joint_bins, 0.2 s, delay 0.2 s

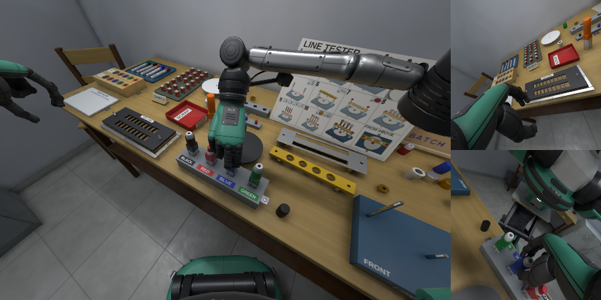R joints 107 26 -96 92 132 -96 -104, 394 -31 116, -1 0 -100, -98 18 1, 22, tips 15 27 125, 24 65 125, 6 65 126, -10 40 66, -21 39 59. L joints 112 94 -84 109 92 -69 4, 485 425 205, 0 0 -100, -98 19 0, 47, tips 15 -16 124, 24 -77 125, 7 -78 126, -10 -40 66, -21 -39 60. Torso joints 190. Base. Camera 167 -2 429, 63 -2 -78, -3 -100 1

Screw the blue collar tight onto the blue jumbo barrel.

135 155 122 156 121 178 194 16 129 135 126 127 127 127 128 125 127 128 128 127 128 128 127 128 128 128 127 129 128 127 124 128 128 128 128 128 128 128 128 128 128 128 128 128 128 128 128 128 128 128
